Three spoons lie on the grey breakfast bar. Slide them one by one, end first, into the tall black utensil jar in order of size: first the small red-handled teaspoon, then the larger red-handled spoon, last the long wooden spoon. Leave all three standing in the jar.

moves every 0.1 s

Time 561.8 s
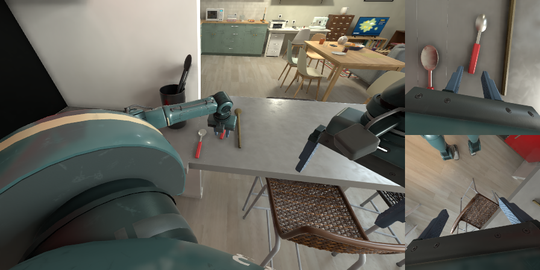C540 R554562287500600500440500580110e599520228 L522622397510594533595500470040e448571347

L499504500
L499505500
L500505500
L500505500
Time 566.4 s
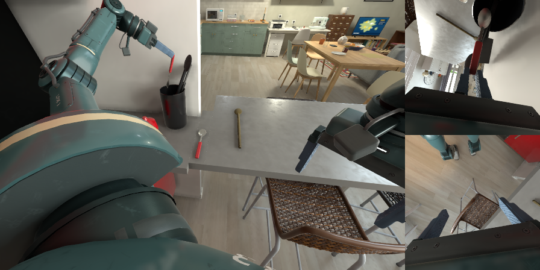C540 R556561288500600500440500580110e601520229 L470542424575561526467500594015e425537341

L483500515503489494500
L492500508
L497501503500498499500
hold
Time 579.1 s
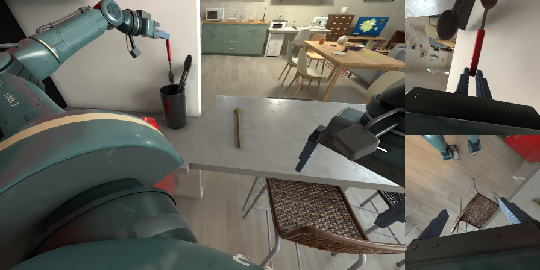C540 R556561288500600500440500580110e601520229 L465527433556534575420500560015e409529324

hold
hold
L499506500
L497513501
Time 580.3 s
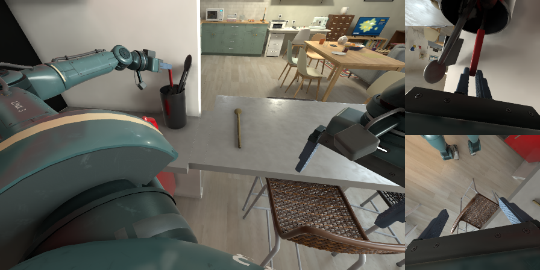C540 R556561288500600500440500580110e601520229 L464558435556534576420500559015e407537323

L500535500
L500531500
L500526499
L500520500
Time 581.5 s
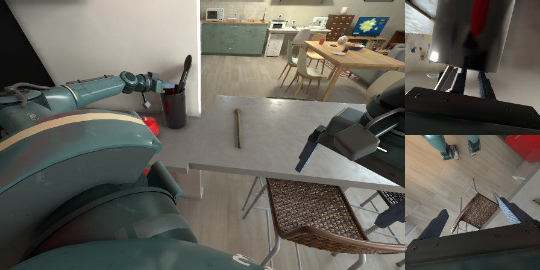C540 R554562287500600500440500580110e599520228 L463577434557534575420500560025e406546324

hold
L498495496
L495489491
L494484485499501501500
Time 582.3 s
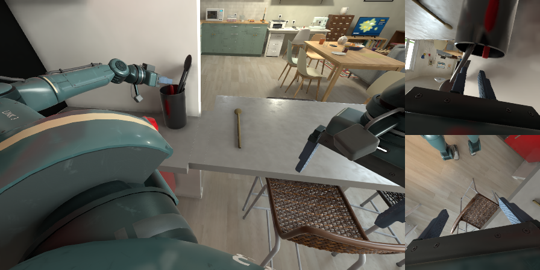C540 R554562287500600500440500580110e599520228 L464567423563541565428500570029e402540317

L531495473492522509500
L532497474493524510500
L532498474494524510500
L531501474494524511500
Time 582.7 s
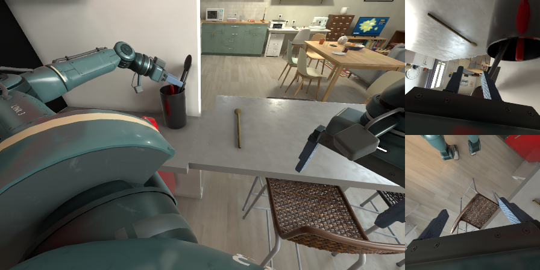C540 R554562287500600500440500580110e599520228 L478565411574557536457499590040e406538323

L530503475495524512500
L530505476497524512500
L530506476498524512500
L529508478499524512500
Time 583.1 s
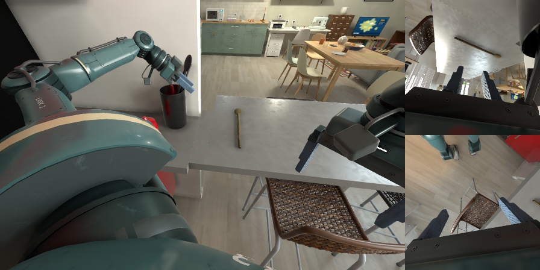C540 R556561288500600500440500580110e601520229 L492567401569572506492499600040e416538334

L528511480500524512500
L528514482501524512500
L528516485502524512500
L527519488503524512500
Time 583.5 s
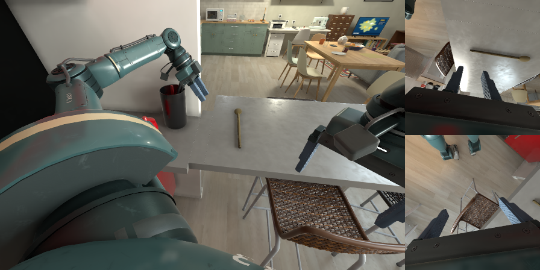C540 R554562287500600500440500580110e599520228 L502572393555582486525500597040e428540344

L526521490505524511500
L525523494506524510500
L524524497507524510500
L524526501508524509500
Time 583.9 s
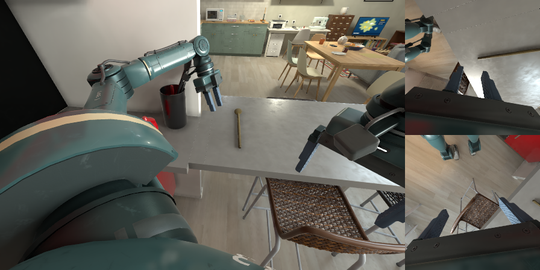C540 R554562287500600500440500580110e599520228 L513582389533591476559500581040e444543352

L523526504508524509500
L522526507509523508500
L522526509510523507500
L522527512511524506500
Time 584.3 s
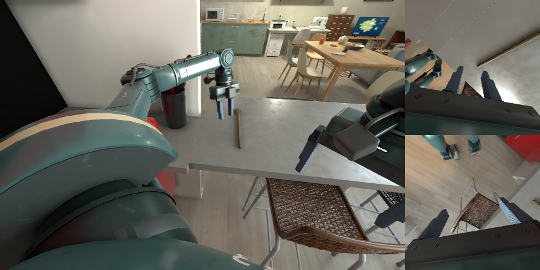C540 R556561288500600500440500580110e601520229 L525593392512597481583500555040e462546355

L522526514512524504500
L521525515512524503500
L521525517512524503500
L523526519512523502500
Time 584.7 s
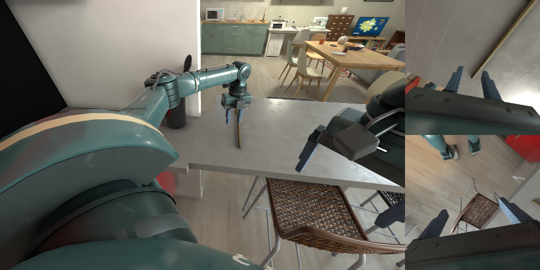C540 R554562287500600500440500580110e599520228 L533605397501600496598500520040e474550355

L524526520513522500500e522505497
L520526519512518499500
L516524516509513499500
L511521510506507499500
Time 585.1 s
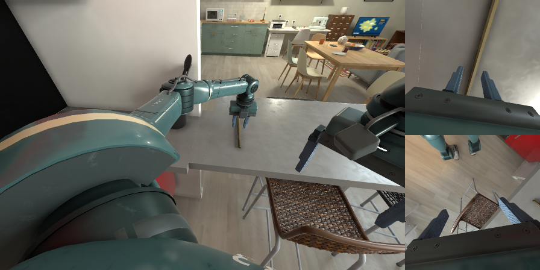C540 R554562287500600500440500580110e599520228 L543617406501599514599500488040e484553353

L506515505503503499500
L502508502
hold
hold
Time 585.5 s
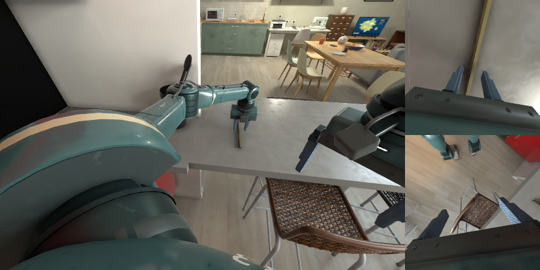C540 R554562287500600500440500580110e599520228 L545622408502599517599500485040e486555352

hold
hold
L499502500
L499504501
L499505501
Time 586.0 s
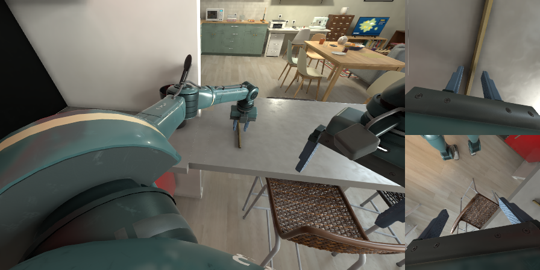C540 R554562287500600500440500580110e599520228 L545623408502599517599500485040e486555352

L500505500
L501505499
L501505500501500500500
L500505500
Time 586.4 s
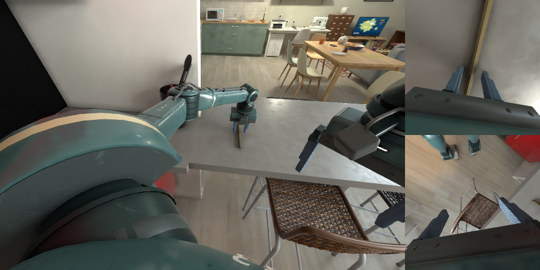C540 R554562287500600500440500580110e599520228 L545625408503598518599500485040e486557352

L499505500
L499503500
L500501500
L500500500500500500460
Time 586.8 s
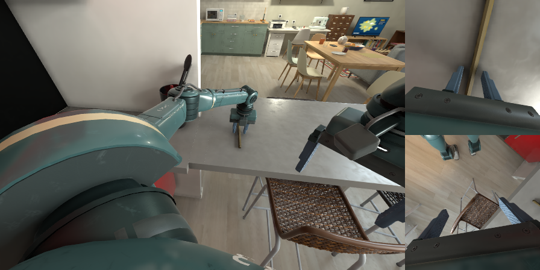C540 R554562287500600500440500580110e599520228 L545626408503598518599500485040e486557352

hold
hold
hold
hold
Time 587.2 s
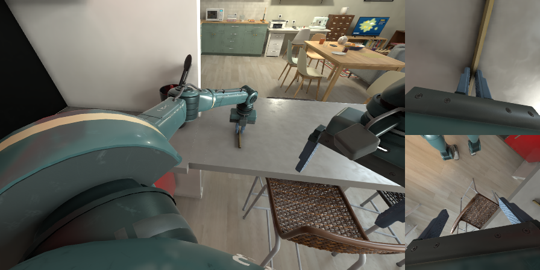C540 R554562287500600500440500580110e599520228 L545626408502598518599500485013e486557352

hold
hold
hold
L500495500499499500500
L501488500499498500500
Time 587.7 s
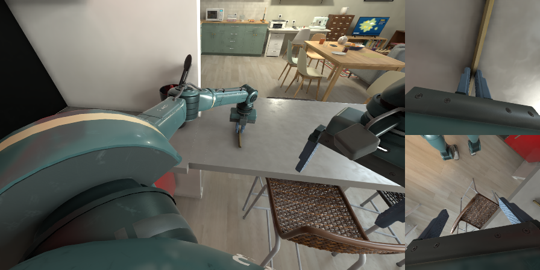C540 R556561288500600500440500580110e601520229 L546624409502599517599500487013e488556352

L502478499497494500500
L502470497495489500500
L503463496493483500500
L503460495491479500500
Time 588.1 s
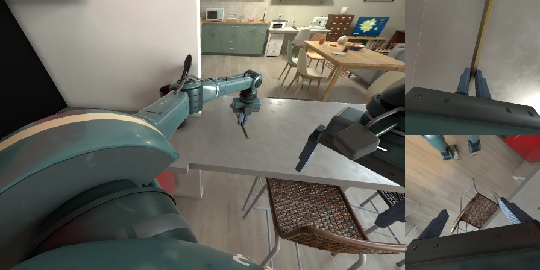C540 R556561288500600500440500580110e601520229 L547610407500600508600499507013e490551353

L502458494489477499500
L501457494489476498500
L498456495489476497500
L496456496490476496500
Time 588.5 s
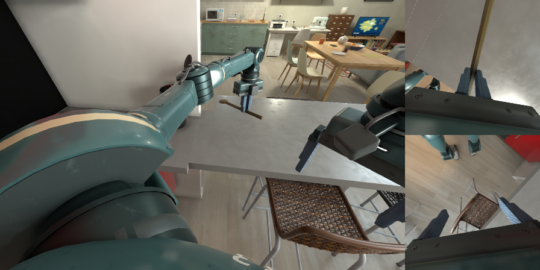C540 R556561288500600500440500580110e601520229 L547591405505600491590500543013e496543351

L494457496490476495500
L493458497491476494500
L490458498492476493500e476485506
L488458498492475492500e468487507
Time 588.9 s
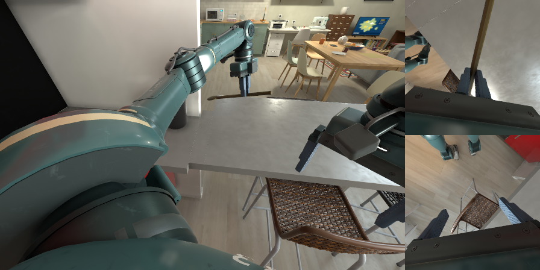C540 R556561288500600500440500580110e601520229 L543572403520596483568499573013e491535353

L486460499492475491500
L485460500493476490500
L482461501495476490500
L480462502496476490500
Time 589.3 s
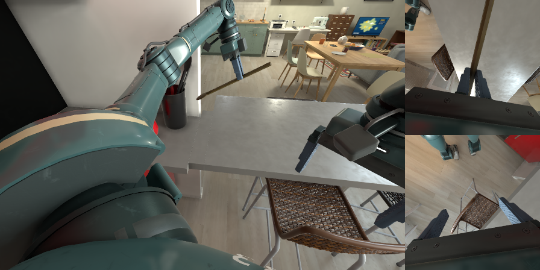C540 R556561288500600500440500580110e601520229 L536555403540590485536499593013e474533355

L478464503496476489500
L477465504497476488500
L474466506499475489500
L472467507499475489500
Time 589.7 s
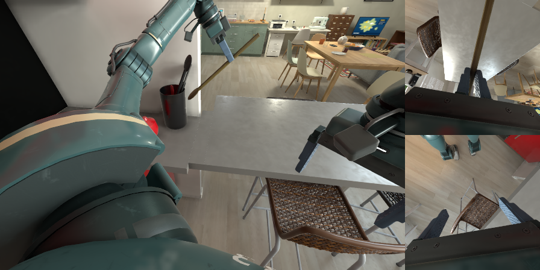C540 R556561288500600500440500580110e601520229 L525539405558581501499499600013e456534354

L471468508500476488500
L470470509502476488500
L467472511503476489500
L465474512504476490500
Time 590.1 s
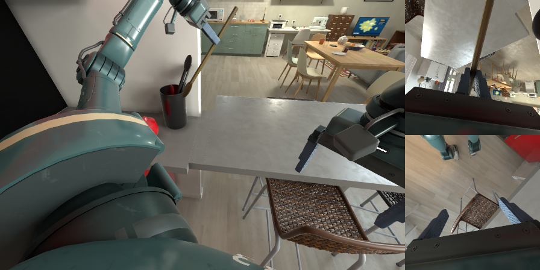C540 R556561288500600500440500580110e601520229 L513528409566571523467500594013e440535350

L464476513505476490500
L463477515506476490500
L461480517507476491500
L459483518508476491500
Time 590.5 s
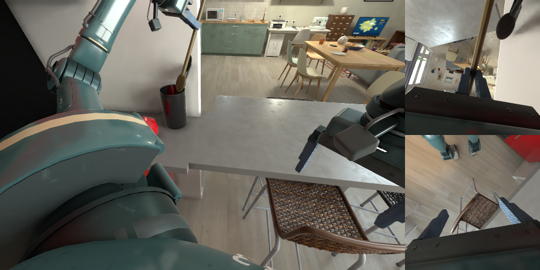C540 R554562287500600500440500580110e599520228 L494518415562558553435500576013e426537343

L459487520509476492500e478505485
L459491522509476493500e482506487
L460495525509475494500e484506489
L461500527510475495500e487504489
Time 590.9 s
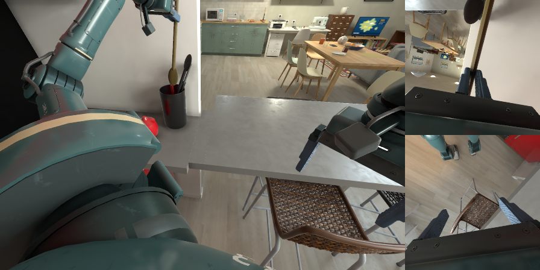C540 R556561288500600500440500580110e601520229 L475513427538540583409500542013e419539337

L465505527510477496500e489503491
L471510526510479497500
L480510521508484498500
L487508515505489499500
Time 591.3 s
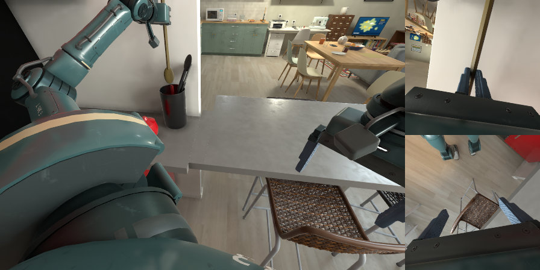C540 R556561288500600500440500580110e601520229 L464517437514528595401500515013e416539333

L493504508503494500500
L499501502501498500500
L500500500
hold
L500500500
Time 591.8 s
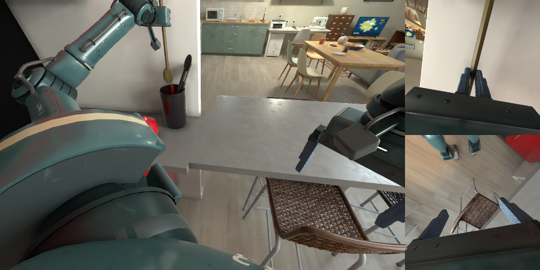C540 R554562287500600500440500580110e599520228 L462518438512526596401500512013e415540334

L500505500
L500512500
L500521500
L499528500
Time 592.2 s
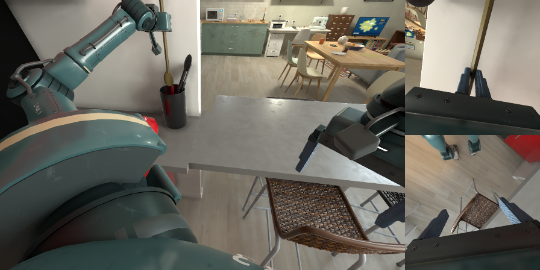C540 R554562287500600500440500580110e599520228 L462523438512526596401500512013e413540332

L500534499
L500538499
L500540500499500500500
Re500500500 L500540500e496504495
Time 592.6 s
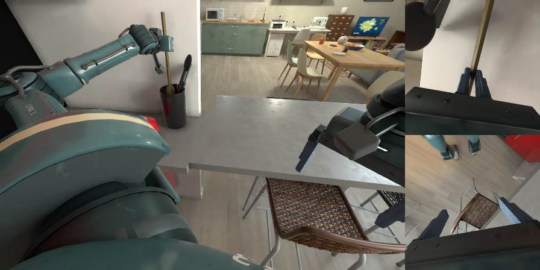C540 R554562287500600500440500580110e599520228 L461540438511526596401500512013e409540328

L500540500e496504496
Re500500500 L500538500e498504497
L500535499
L500530499
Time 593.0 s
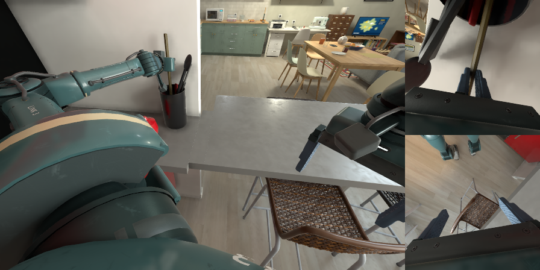C540 R556561288500600500440500580110e601520229 L463554439511526596401500511013e410541327

L500525500
L500519500
L500514500
L500509500500500500511
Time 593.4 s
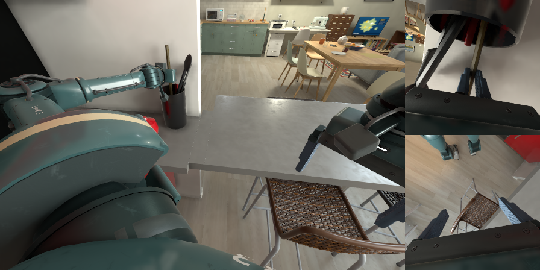C540 R556561288500600500440500580110e601520229 L463565438511526596401500511013e410542327

L500504500
L500501500
hold
hold
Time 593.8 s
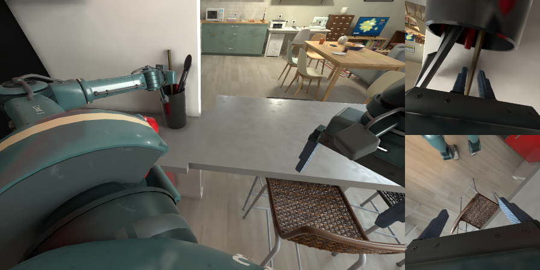C540 R554562287500600500440500580110e599520228 L462567438511526596401500512024e409543327

hold
L499495495
L499490490
L498481485
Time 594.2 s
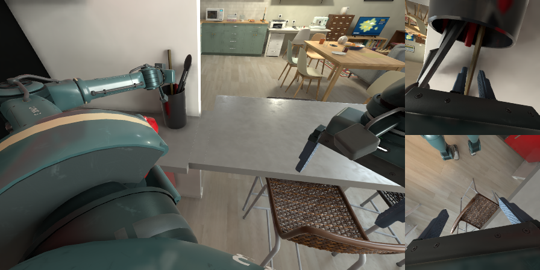C540 R556561288500600500440500580110e601520229 L462565437511526596401500511024e409542326

L498473484500500500536
L499465485
L499458487
L499453490e497498497
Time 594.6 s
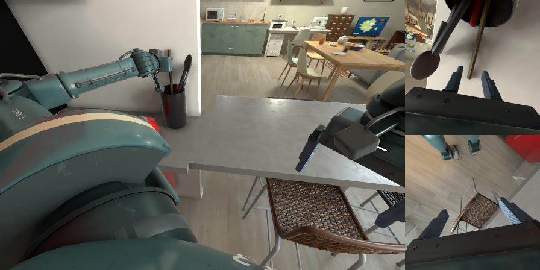C540 R554562287500600500440500580110e599520228 L461550429511527596401500512045e404540321

L499451493
L500453494
L499459494
L499467495
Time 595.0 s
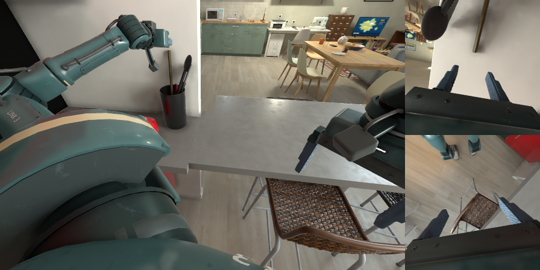C540 R554562287500600500440500580110e599521228 L460532426512527596401500512060e405540322

L499477497
L500488499
hold
hold
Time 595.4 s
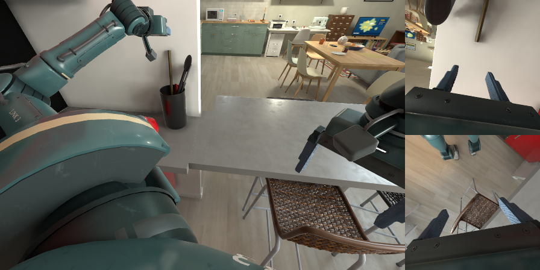C540 R554562287500600500440500580110e599520228 L460523425512527596401500512060e406539324

hold
hold
hold
hold
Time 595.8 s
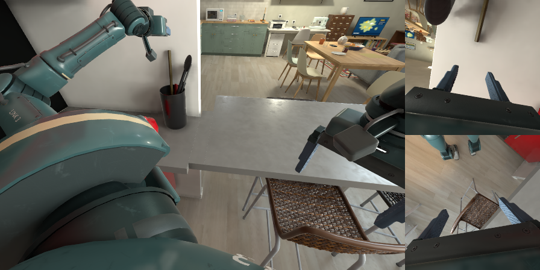C540 R554562287500600500440500580110e599520228 L460523425512527596401500512060e406539324

hold
hold
hold
hold
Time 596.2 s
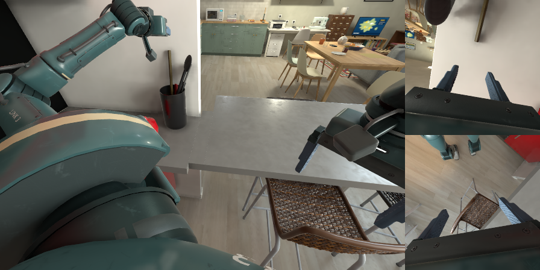C540 R554562287500600500440500580110e599520228 L460523425512527596401500512060e406539324

done
